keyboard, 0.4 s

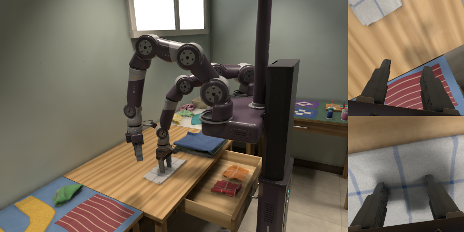R -94 692 1141, 0 100 0, -54 0 -84, 57. L -197 503 950, 0 100 0, 29 0 -96, 46. Base. Camera 1485, -2 32 95, 100 7 0

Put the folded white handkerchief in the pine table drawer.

R> f2 x10
